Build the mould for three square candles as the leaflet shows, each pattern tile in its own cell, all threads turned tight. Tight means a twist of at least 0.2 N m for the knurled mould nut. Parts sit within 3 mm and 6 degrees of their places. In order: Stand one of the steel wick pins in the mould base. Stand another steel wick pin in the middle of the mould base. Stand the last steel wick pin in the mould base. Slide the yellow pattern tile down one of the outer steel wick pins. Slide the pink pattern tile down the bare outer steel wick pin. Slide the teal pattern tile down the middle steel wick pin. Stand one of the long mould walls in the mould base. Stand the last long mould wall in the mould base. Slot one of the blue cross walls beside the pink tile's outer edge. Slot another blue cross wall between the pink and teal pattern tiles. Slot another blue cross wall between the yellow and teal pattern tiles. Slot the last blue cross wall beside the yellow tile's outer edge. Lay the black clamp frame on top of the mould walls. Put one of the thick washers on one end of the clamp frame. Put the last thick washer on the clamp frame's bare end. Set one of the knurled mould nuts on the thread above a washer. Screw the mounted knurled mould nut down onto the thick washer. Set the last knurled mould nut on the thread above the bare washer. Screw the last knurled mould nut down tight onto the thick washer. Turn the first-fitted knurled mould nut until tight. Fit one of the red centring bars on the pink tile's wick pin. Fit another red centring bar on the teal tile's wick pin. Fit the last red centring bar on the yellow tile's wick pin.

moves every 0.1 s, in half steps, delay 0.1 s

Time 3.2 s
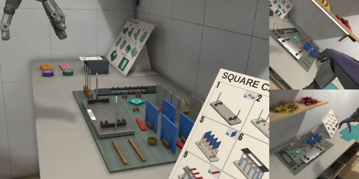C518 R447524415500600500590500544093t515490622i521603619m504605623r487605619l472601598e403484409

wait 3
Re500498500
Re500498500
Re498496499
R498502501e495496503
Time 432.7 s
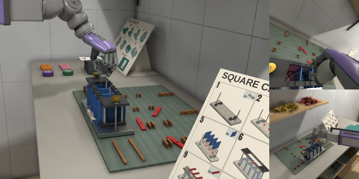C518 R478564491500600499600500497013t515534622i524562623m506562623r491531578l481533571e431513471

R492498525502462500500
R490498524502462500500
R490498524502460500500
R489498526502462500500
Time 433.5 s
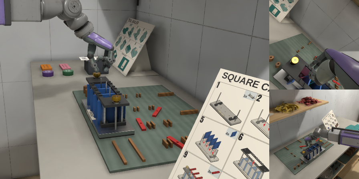C518 R474564502500600499589500546013t515534622i524562623m506562623r491531578l481533571e432513469

R492500525502462500500
R490502524502462500500
R489502526502460500500
R489502526502460500500
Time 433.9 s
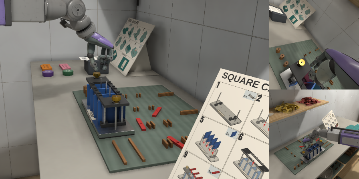C518 R472565507500600500573500569013t515534622i524562623m506562623r491531578l481533571e436514470

R491502527502462500500
R492502525502462500500
R490506522500464502500
R491508520500468502500
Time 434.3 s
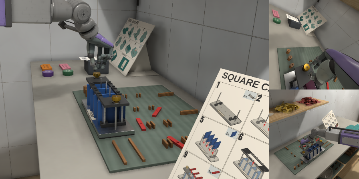C518 R470566513501600500551500586013t515534622i524562623m506562623r491531578l481533571e440515472

R494508515502478500500
R496506509502486500500
hold
hold
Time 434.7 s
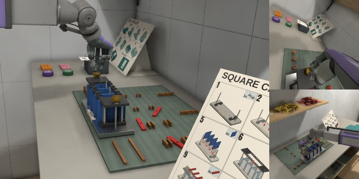C518 R469568516500600500538500592013t515534622i524562623m506562623r491531578l481533571e442516473

hold
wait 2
R501502496
R501506496
R499504496500498500500
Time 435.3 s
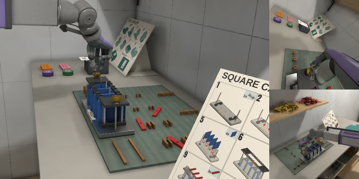C518 R469568516500600500538500592013t515534622i524562623m506562623r491531578l481533571e443517473

R499502498
R499510498
R500520498
R500522498
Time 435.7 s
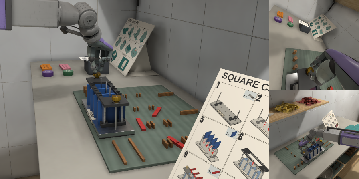C518 R469570516500600500538500593013t515534622i524562623m506562623r491531578l481533571e443518473

R500528500
R500528500t500498501m500499500
hold
Rt501500500i499497499r500500499l501500500
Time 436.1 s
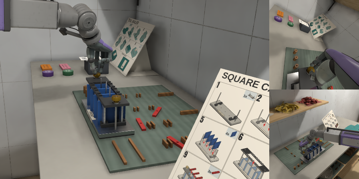C518 R469570516500600500538500593013t514535620i524563623m506563623r491531578l481533571e443519473

Rt501504499i499495499m500497499r500499497l501499498
Rr500499496l501499497
R502526500500502502500r500499496l501499497
R502524500500504502500
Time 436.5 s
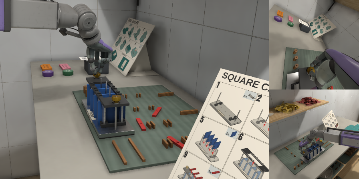C518 R469571516500600501539500592013t514534620i524562623m506562622r491530575l482531567e443519473

R502524500498528501500r500500498
R502524500498566500500
R500524498498596500500t502506500i499496499m500497499
R502524499500608500500t504507500i499496499m500496499r500500498l501500500
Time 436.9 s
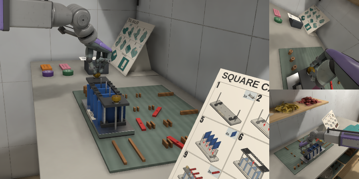C518 R469571516499600500571501571012t511535619i524561622m506563622r492530574l482531567e434518477

R502524499500612500500t505504500i499497499m500496499
R503524497498616500500
R502524499498620500500
R503524497498620500500
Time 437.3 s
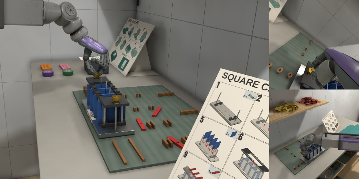C518 R469571516500600501599501490008t508537619i524557621m506563622r492530574l482531566e426518493

R503522497498620500500
R503522497498618501500t508504500i499499500m500495499
R500524498498620501500t509506500l501501500
R500522498498622501500t510507499i499499500m500495498l501500499
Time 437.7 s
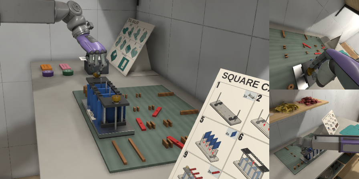C518 R470571516501600501569500427006t505537619i524555621m507562622r492530573l482531566e433519513

R499522498498600501500
R500522498499556504500t512508499i499499500m499494498r500499498
R500520500499520504500
Rt514509498i498499500m499494498r500500497l501500499
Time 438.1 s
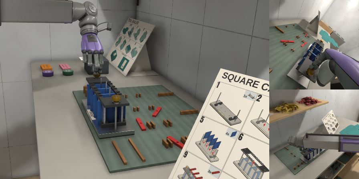C518 R470571516501600500530500405002t502540618i524554621m506560622r492530572l483531565e442519521

hold
Rt514510497i499498499m500493497r500500498
R500504500t513507499i499500500m500495499r499500500l501501501
R502486500501496502500t511500502i500504501m500499500r499501503l500501504
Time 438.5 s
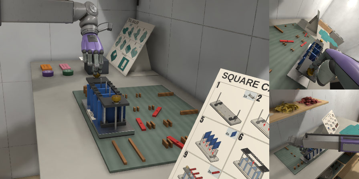C518 R469571516500600500530500405002t502541618i524555621m506560622r492530572l483531564e442519522

R502482500501460502500t510494503i500507501m500502501
R502488499502418500500t510493503i500506501m500502501r500501503l500502504
R499496498500392500500t505494502r500501503l500501502
R498496500500384498500t503497501l500501502
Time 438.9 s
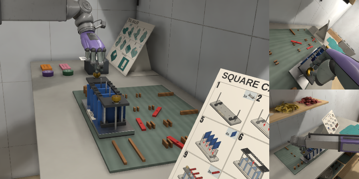C518 R470569517499600500577501436013t514534622i524561623m506562623r491532576l482532568e433517513

R498496500500382498500l500500502
R497498497502382499500r500500501
R495498497502380499500
R497498495502388499500l501500501
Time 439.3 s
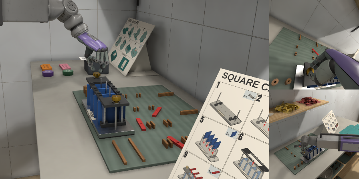C518 R469569517499600499600501503013t515533622i524562623m506562623r491532578l481532570e426517493

R499506496502424499500
R501518496502466499500
R500524498
R500524498
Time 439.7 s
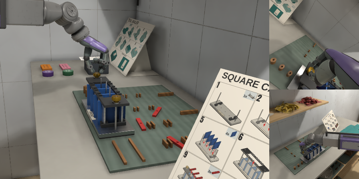C518 R469570516500600499593500536013t515534621i524562623m506562623r491532578l482532570e428518485

R500524498
Rt500500501i500498500m500499500
Rt501505499i499495499m500496499r500499497l501500499
Rr500499496l501500497
Rr500499496l501499497
R502524499500502500500t501506499i499495499m500496499r500499496l501500497
R502524499500506500500t501507499m500495499r500499496
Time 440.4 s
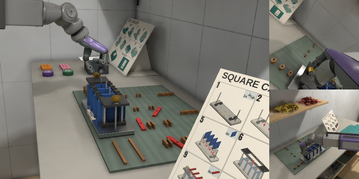C518 R469570516500600500593500536012t515534620i524561623m506562622r492531575l482531567e428519485

R502524499500526502500t501509498i499494499
R502524499500564502500t501510497m500494498
R502524499500596502500t502511497i499494499l501500500
R503524497500612500500t504512497i499495499m499493498
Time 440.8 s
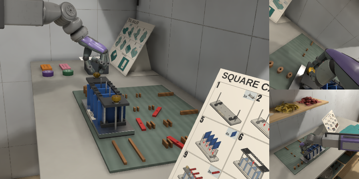C518 R469570517500600500600500509009t512536620i523558622m507562622r492530573l482532565e426518494

R502524499500618500500
R502524499500620502500t507513496i499496499m499492498r500500498l501500500
R502524499500622502500
R502524499498622501500t510514496i499495499m500493498r500499497l501500499
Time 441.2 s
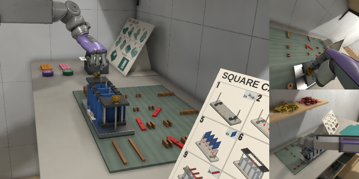C518 R470571516500600501568501427004t504538618i523555621m506559621r492530572l483531564e433519513

R502522500498600501500t512514495m500493497
R501522502500556502500
R500520502500520502500t515514495i499497499m500493497r500500498l501500499
hold
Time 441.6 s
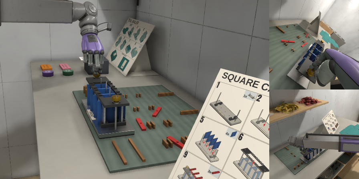C518 R470571515501600500530500405000t500541617i523552620m506558620r492529571l483531563e442519521

Rt516516494i498496498m499492497r500500497
R500518502
R498504501t514512496i499499499m499494498r499500500l501500502
R496486501501496502500t514502501i500504501m500499501r499500503l500500504
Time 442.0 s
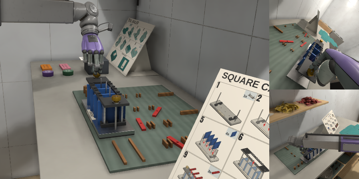C518 R470571515501600499530499405000t500541617i523553620m506558620r492529569l483531562e442519521

R496482501501460502500t513494504i501508502m500503502r499502505l500500506
R500486500502418500500t512492504i500507502m500503502r499502505l500500505
R499494498502392500500t504491503r500501503l500500504
R499496496502384500500r500501502l500501502
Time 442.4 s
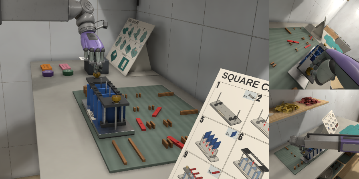C518 R469569516499600500562500422010t514536621i524561623m506561622r491531575l482531567e433517513

R499496496500382498500t501499501r500500502l501501502
R499498498500382498500r500500502
R499498498502382499500l500501502
R499498496504388499500
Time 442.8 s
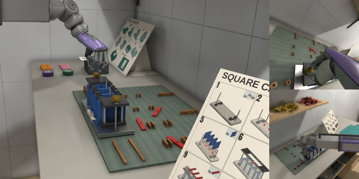C518 R469569516499600499600501492014t515533622i524562623m506562623r491531578l482531569e426517493

R499506496505424497500
R501518496503466497500
R500524498
R500526498
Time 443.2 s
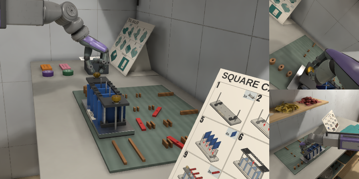C518 R469570516500600500593500536013t515534622i524562623m506562623r491531578l482532570e428518484

R502526499
Rt500498501i500499500
hold
R502524499500500502500i500498500
R502524499t501500500i500497499m500498499r500500499
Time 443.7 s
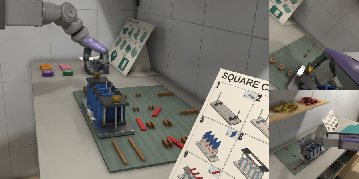C518 R469570516500600500593500536013t515534621i524563623m506562623r491531578l482532570e428518484

Rt501505499i499495499m500496498r500499497l501500498
R502524499500502500500t502515495i498490498m500491497r500499496l501500497
R502524499500506500500t504528487i497483495m499484493r500499496l502499496
R502524499500526500500t506537479i496477492m499479490r500499496l502499496
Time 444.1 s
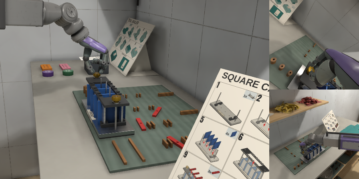C518 R469570516500600500593500535012t515534620i524561623m506561622r492531576l482532568e428519485

R502524499500562502500m499479489r500499496l502500496
R503524497500596502500r500499496l501500496
R501524494498614501500r500499496l501499496
R500524492498618501500t513535479r500499496l501499496
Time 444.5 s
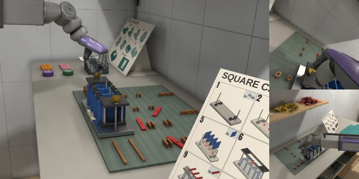C518 R470570517500600501600500490007t507537619i520556621m506560622r492530572l483531562e426518499

R498524491500622502500r500499496
R494524490500624502500r500499496l500500498
R492522492500622502500t517536479m499481491r500499496l500501498
R489522493499602504500
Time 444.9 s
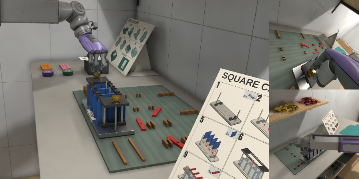C518 R471571516501600501561500421004t500537618i520553620m506559620r492528568l484530559e438519518

R487520495499556504500
Rt523535481m501484494r500501497
R482520499501506502500
hold
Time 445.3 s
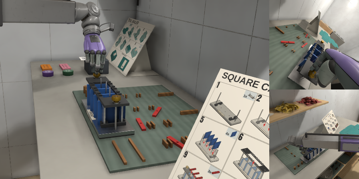C518 R471571516501600499530499405000t497538618i521549619m505557619r492528565l483531557e443519522

R485520500
R485518500i499490495
R485508500t520527487i499495498m499488496r499500501l500500502
R487494501t517510498i500505502m498497501r500500505l500500505
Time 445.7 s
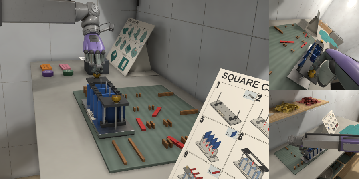C518 R471571515501600499530499404000t499539618i524549619m509558620r492529565l483531557e443519522

R491480502t511495502i500513503m497504502r499501508l499501509
R492466498t510491504i501512503m498505502r500501507l500500507
R497470497t506487505l500500504
R501484496i500504500m500503501r500501503l500501502
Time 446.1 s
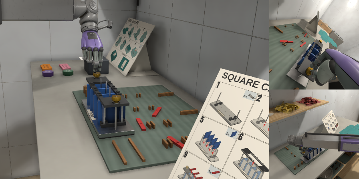C518 R469566516500600500530500404015t512534621i524564623m506564623r492529574l482531565e442515522

Rt503497501r500501503l500501502
Rt501499500l500501502
Rr500501503l500501505
hold
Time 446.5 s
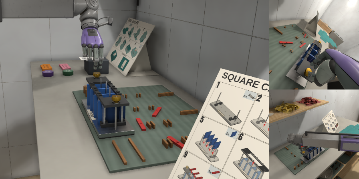C518 R469566516500600500529500404018t515531622i524564622m506564623r492531577l482532568e442514521

hold
R499498498t500497501i500505501m500498499
Rt499485502i498517501m499488492
Rt500471502i498530499m499480482
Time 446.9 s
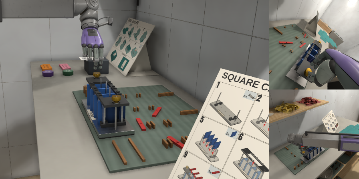C518 R469566516500600500529500404024t515527623i523570623m506561621r492531579l482533570e442514521

Rt501468500i495532496m500480476
Rt501473498i495523495m501485477
Rt500484497i494511496m501492485
Rm500495492
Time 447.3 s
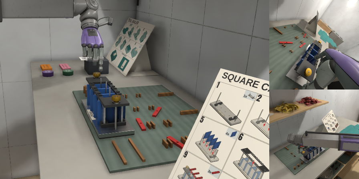C518 R469566516500600500529500404063t515493623i517602619m506539594r492531579l482533570e442514521

Rm500498494
R501498496t500501500i500499500m500499495
R507496489t500504501i500497501r500500499
R513494481500498500500t500509502i500493503m500498496r500499497l500499498
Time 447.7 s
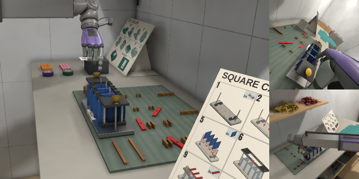C518 R470566516500600500529500404062t515492622i516602619m506537588r492531579l482533570e443514521

R528496464500496500500t500501500i500501500m500500499r500500499l500500501
R545498447502494500500t500503501i500498501m500500499r500500499l501500500
R556506434502494500500t500496499i500503499m500501501r499501501l500500502
R563512425502494500500l500500501
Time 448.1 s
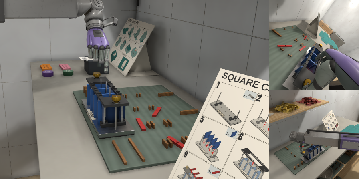C518 R478566506499600501533501406058t515495623i516600620m506536586r492531578l482532570e449514512

R566520422500492500500
R567524422500492498500
R567524424500492498500
R567526422500492500500
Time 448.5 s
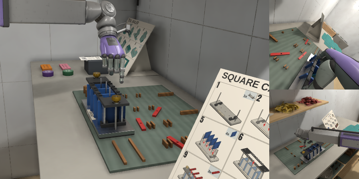C518 R492571491499600501538501407061t515493622i515601619m506537587r491532579l482532570e460518498

R566526422500492500500
R568526420500492498500
R567524422500492498500
R566526422500492498500
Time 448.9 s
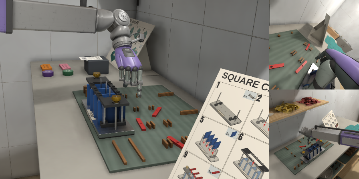C518 R506576476499600501543502410061t515493622i515602619m506537587r491532579l482532570e471523484

R566526420502492500500
R568526420502492500500
R567526422500492498500
R567526422500492498500
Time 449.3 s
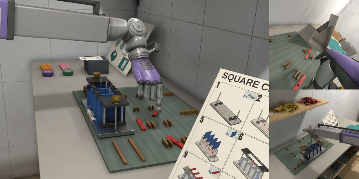C518 R521583458498600502549503413062t515493622i515602619m506537587r491532579l482532570e482528470

R565526424500492498500
R565526426500492498500
R556526436500492498500
R544526449
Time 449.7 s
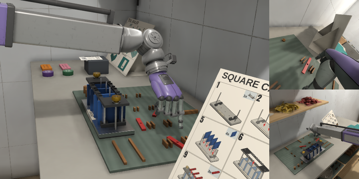C518 R532588446498600503553503415062t515493622i515602619m506537587r491532579l482532570e493533456

R527522468
R513516483500498500500
R504506493
hold
